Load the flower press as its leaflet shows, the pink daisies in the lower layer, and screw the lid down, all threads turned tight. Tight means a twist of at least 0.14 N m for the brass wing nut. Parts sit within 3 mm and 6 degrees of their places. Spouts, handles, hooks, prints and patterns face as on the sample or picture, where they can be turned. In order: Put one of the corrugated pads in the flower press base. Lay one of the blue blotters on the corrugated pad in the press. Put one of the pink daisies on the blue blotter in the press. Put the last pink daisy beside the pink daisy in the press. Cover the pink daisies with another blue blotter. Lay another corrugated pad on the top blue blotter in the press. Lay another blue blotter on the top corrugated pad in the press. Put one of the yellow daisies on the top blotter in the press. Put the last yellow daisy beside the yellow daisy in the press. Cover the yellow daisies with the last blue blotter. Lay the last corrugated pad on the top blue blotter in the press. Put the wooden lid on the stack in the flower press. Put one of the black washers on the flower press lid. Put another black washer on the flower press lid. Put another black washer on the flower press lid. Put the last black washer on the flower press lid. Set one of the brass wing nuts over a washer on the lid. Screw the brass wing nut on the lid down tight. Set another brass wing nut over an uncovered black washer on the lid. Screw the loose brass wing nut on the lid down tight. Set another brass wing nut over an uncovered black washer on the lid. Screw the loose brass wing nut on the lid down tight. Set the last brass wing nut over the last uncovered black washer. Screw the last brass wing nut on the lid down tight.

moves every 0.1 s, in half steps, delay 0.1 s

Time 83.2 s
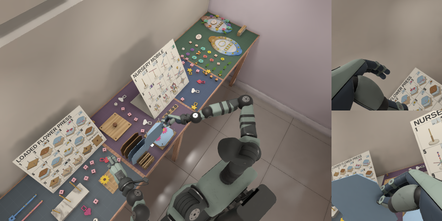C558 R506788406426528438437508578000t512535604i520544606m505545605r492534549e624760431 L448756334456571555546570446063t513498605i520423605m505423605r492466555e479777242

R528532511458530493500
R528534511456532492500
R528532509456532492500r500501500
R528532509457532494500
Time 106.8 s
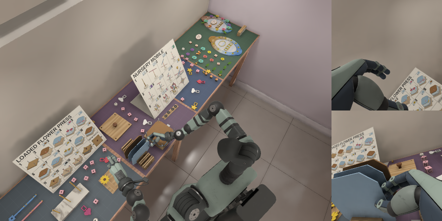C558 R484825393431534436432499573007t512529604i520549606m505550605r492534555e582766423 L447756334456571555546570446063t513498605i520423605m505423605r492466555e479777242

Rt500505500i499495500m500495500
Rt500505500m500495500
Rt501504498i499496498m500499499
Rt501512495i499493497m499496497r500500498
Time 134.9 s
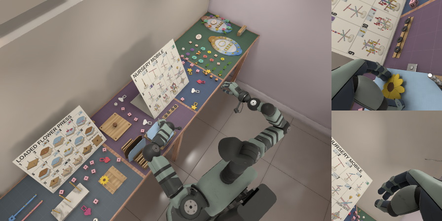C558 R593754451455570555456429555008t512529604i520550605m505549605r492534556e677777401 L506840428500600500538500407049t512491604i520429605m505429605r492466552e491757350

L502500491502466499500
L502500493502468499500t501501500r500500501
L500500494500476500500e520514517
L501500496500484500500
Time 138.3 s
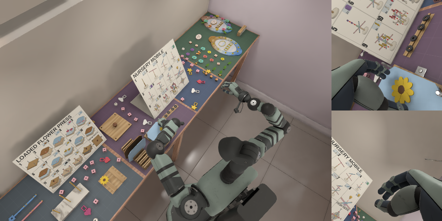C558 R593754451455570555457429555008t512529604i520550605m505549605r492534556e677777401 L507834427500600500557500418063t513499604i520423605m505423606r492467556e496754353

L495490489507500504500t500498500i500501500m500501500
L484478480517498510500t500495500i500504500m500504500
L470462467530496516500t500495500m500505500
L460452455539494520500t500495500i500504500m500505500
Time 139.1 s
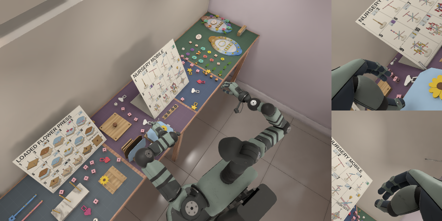C558 R593754451455570555456429555008t512529604i520550605m505549605r492534556e677777401 L493820414481590539558543430044t513487605i520430605m505431605r492466555e483748340

L432462422537488498500i500499500r500500501
L431466420531486491500t500503500
L429470421522482483500
L427474419514480475500
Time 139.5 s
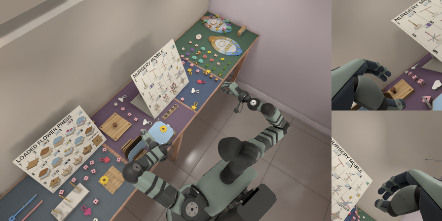C558 R593754451455570555456429555008t512529604i520550605m505549605r492534556e677777401 L478812398479578559566556449049t513491605i520430605m505429605r492466556e471745322

L429478421504476470500
L430482422496472466500
L431490426488468464500
L432496432484466465500
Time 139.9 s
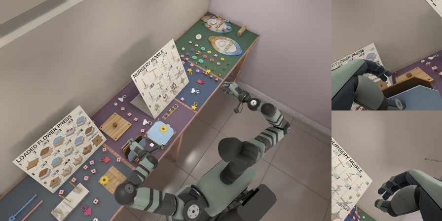C558 R593754451455570555456429555008t512529604i520550605m505549605r492534556e677777401 L463808382486581557585539465050t513492605i520430605m505429605r492466556e467740298

L439504439480464468500
L442512442478464469500
L445520445477462471500
L448526449478460473500e499500513
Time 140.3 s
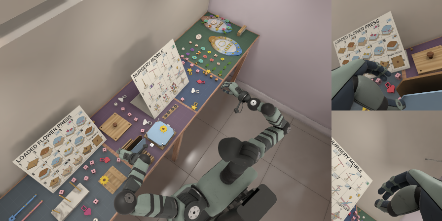C558 R593754451455570555457429555008t512529604i520550605m505549605r492534556e677777401 L451810369494591542598513485050t513492605i520430605m505429605r492466556e468737289

L449532452479460477500
L452540456477460479500
L452544458478456481500e505494555
L453546459479456485500e508498562
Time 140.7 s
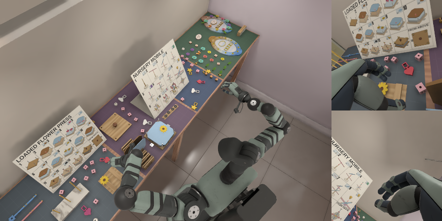C558 R593754451455570555456429555008t512529604i520550605m505549605r492534556e677777401 L440818358500597525599496514050t513492605i520430605m505429605r492466556e467738293

L453548459480454489500e504508565
L453550459483452490500e505516569
L451550460484452494500e507524573
L450552458484452496500e509532574
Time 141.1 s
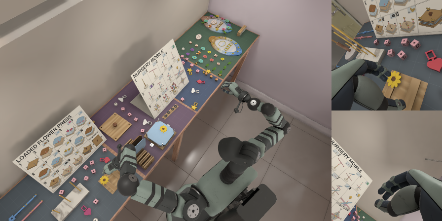C558 R593754451455570555457429555008t512529604i520550605m505549605r492534556e677777401 L431828350502599514589492544050t513492605i520430605m505429605r492466556e469739307

L453550459485452500500e512540576
L453548461488454501500e508556572
L463536471490464501500
L475524480494476500500
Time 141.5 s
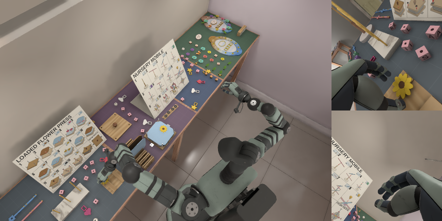C558 R593754451455570555456429555008t512529604i520550605m505549605r492534556e677777401 L420840341500600502566498575050t513492605i520430605m505429605r492466556e471747322

L488510489498488501500
hold
hold
hold
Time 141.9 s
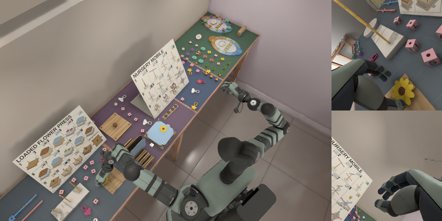C558 R593754451455570555456429555008t512529604i520550605m505549605r492534556e677777401 L417842339500600500560500580050t513492605i520430605m505429605r492466556e471753326

L499512496498500501500
L497524497
L497528497
L499524498
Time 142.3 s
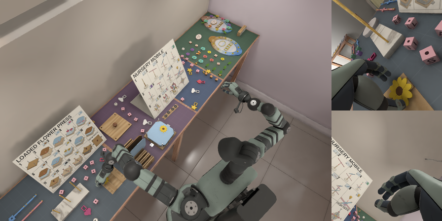C558 R593754451455570555457429555008t512529604i520550605m505549605r492534556e677777401 L417844339500600499560501580050t513492605i520430605m505429605r492466556e471755327

L501518498
L501512498
hold
hold
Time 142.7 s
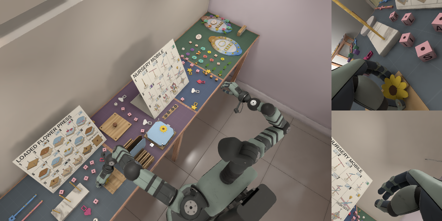C558 R593754451455570555456429555008t512529604i520550605m505549605r492534556e677777401 L417848339500600499560501580050t513492605i520430605m505429605r492466556e471758328

hold
hold
Lt500496500i500504500m500504500
Lt500495500i500505500m500505500
Lt500495500i500505500m500505500
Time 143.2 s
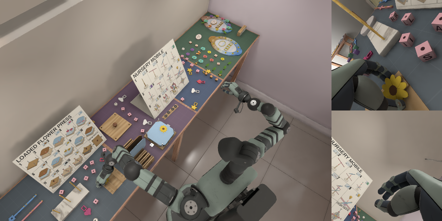C558 R593754451455570555457429555008t512529604i520550605m505549605r492534556e677777401 L417848339500600499560501580049t513492605i520430605m505430605r492466556e471758328

Lt500495500i500505500m500505500
Li500505500m500506500
Lt500496500i500505500m500505500
Lt500495500i500505500m500506500
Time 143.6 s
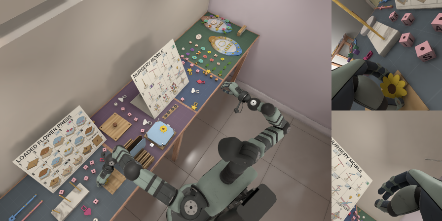C558 R593754451455570555457429555008t512529604i520550605m505549605r492534556e677777401 L417848339500600499560501580038t513488605i520437605m505437606r492466556e471758328

Li500505500m500506500
Lt500495500i500505500m500506500
Lt500495500i500505500m500506500
Lt500494500i500505500m500500499
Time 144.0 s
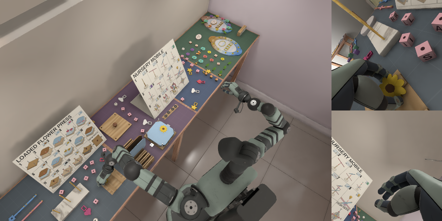C558 R593754451455570555457429555008t512529604i520550605m505549605r492534556e677777401 L417848339500600499560501580029t512485605i520443605m505444606r492466556e471758328

L502502499t500494500i500500499
Lt500497499i500501499m500503499
Lt501494499i499504499m500506499r500500498
hold
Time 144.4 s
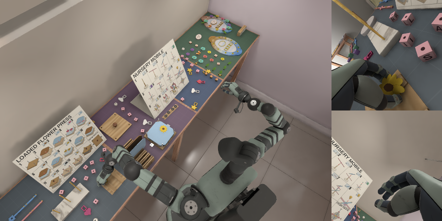C558 R593754451455570555457429555008t512529604i520550605m505549605r492534556e677777401 L417848339500600499560501580025t512482605i520445605m505444605r492466556e471758328

L502502501r500500497
L504502505t500494499i500502500
L506502505i500502500m500505499r500500498
L506502505r500500498
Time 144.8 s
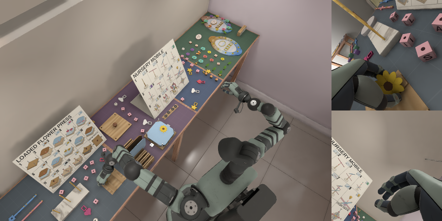C558 R593754451455570555456429555008t512529604i520550605m505549605r492534556e677777401 L417848339500600499559501580021t513480604i519448605m505446605r492466553e471758328

L506500505i500503499
L506496505r500499498
L506492505
L504492505
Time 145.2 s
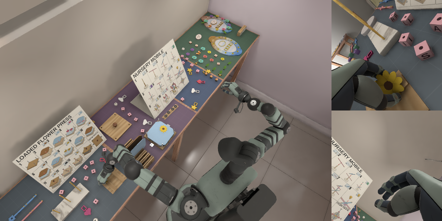C558 R593754451455570555456429555008t512529604i520550605m505549605r492534556e677777401 L418848340500600499560501580019t513479604i520449605m506446606r492466551e471758328

L504496505t500496499i500501500m500503499
L505498503
L505500503t500500501i500500501m500501501r500501506
L505500503t500499501i500502501m500503501
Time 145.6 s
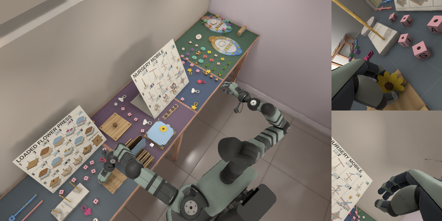C558 R593754451455570555456429555008t512529604i520550605m505549605r492534556e677777401 L419847341500600499560501580010t513474603i519451604m505452604r492465550e472757329

L505500503t500498501i500503501m500503501
L505498503t500496500i500505500m500505500
L505498503t500496500i500506500m500505500
Lt500496500
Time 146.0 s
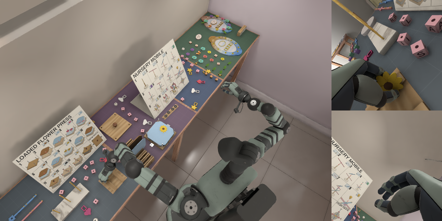C558 R593754451455570555456429555008t512529604i520550605m505549605r492534556e677777401 L419847342500600499560501580007t513473604i520453606m505454605r492466555e472757330

Lt500499500i500502499m500501499
Lt500495498i499502498m499502498r500500499
L501496498t501494498r500500497
L501490498t501493498i500502499m500503499
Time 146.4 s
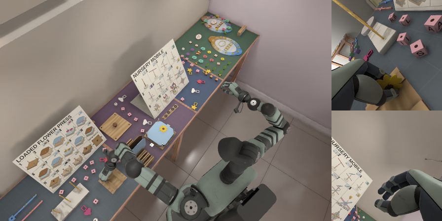C558 R593754451455570555456429555008t512529604i520550605m505549605r492534556e677777401 L420847343500600499560501580002t513471605i520457605m506457605r492466556e472757330

L502482499t501495499
L502476499t500495499r500500498
L502478499r500500498e508482506
L502484499e508486506
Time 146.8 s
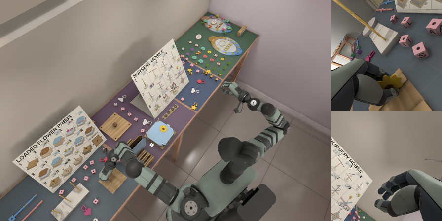C558 R593754451455570555456429555008t512529604i520550605m505549605r492534556e677777401 L420844343500600499560501580001t513470604i520456605m506457605r492466552e473755330

Le506494507
L499496498r500499499
hold
hold
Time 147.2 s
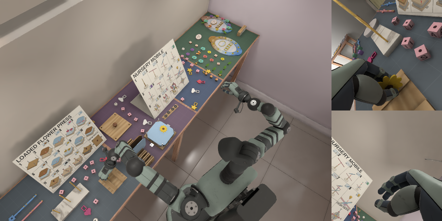C558 R593754451455570555457429555008t512529604i520550605m505549605r492534556e677777401 L420842343500600499560501580001t513470604i520456605m506457605r492466551e474752330

L505484503500504500500
L512466511500512500500
L525446530498528501500
L537434548498542501500
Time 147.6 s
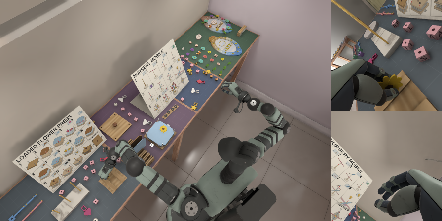C558 R593754451455570555456429555008t512529604i520550605m505549605r492534556e677777401 L421838345500600499563501578001t513470604i520456605m506457605r492465550e474749330

L543430556498548501500
L544430560498552499500
L544434560498550499500
L547438563498550499500
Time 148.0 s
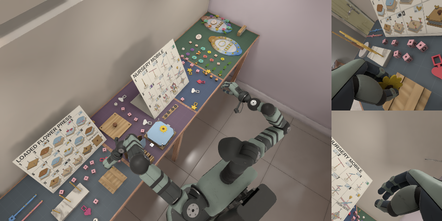C558 R593754451455570555457429555008t512529604i520550605m505549605r492534556e677777401 L428826355499600498582502557001t513470604i520456605m506457605r492465550e480735328

L549444563498550501500
L550450565498552501500
L552456566499550498500t501494498i499502500m499504498r500500499
L557460567499550498500
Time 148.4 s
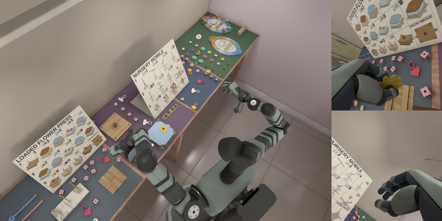C558 R593754451455570555457429555008t512529604i520550605m505549605r492534556e677777401 L440812371499600496598502517001t513470604i520456605m506457605r492465550e488725328

L561468566499550498500
L565476567500552500500
L568486564500552500500
L574496562499550498500
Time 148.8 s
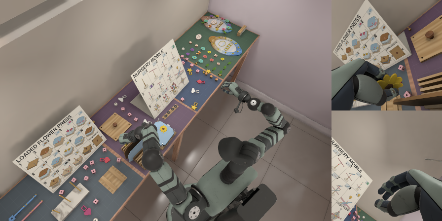C558 R593754451455570555457429555008t512529604i520550605m505549605r492534556e677777401 L453805386498600496598501480001t513470604i520456606m505458605r492465549e494720328

L576510555499550498500
L579522550501550498500
L583536541501552498500
L580548531501550498500e489518513
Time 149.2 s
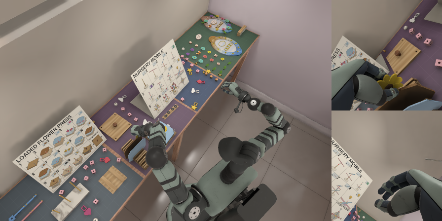C558 R593754451455570555457429555008t512529604i520550605m505549605r492534556e677777401 L469807399498600497584500445001t513470604i520456606m505458605r492465549e497719330

L579558521501550498500
L577566513501550496500
L573572506503550495500
L567574501503548497500
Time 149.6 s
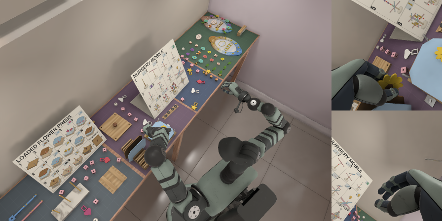C558 R593754451455570555456429555008t512529604i520550605m505549605r492534556e677777401 L486819405499600498558499418001t513470604i520456606m505458605r492465549e495723333

L549560496503538497500
L532540497501524498500
L516520497502512499500
hold
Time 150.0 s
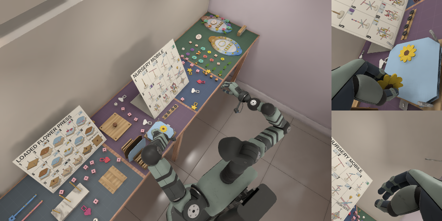C558 R593754451455570555456429555008t512529604i520550605m505549605r492534556e677777401 L497831405500600500533500406001t513470604i520456606m505458605r492465549e492730337

hold
hold
L497510497499500498500
L497522497
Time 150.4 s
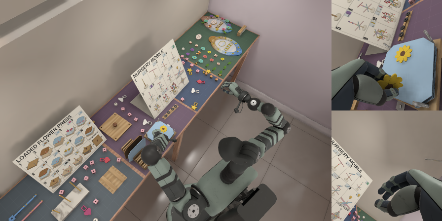C558 R593754451455570555457429555008t512529604i520550605m505549605r492534556e677777401 L498832405500600501531500405001t513470604i520456606m505458605r492465549e492730337

L499522496
L499516498t499494498m500503499
hold
hold
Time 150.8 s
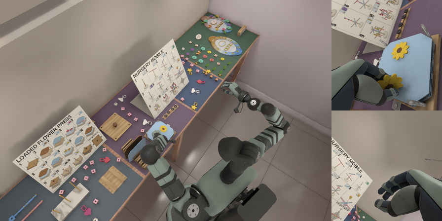C558 R593754451455570555456429555008t512529604i520550605m505549605r492534556e677777401 L498837405501600500531500405001t513470604i520456606m505458605r492465549e491733338

hold
L500500500t500497499i500501499m500502499
L499500502t501500500i500499500m499500500
L496502507t500501500m500499500
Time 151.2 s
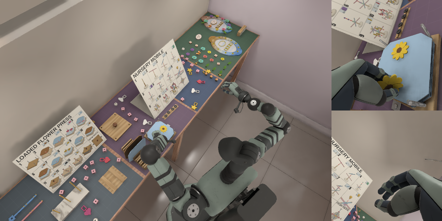C558 R593754451455570555457429555008t512529604i520550605m505549605r492534556e677777401 L498837405501600500531500405001t512470604i520456605m506457606r492465549e491733339

L495502512i500499500m500499500
L494502514t500501500i500499500m500499500
L496500514t500501500i500498500m500498500
L496500509t500505500i500495500m500495500
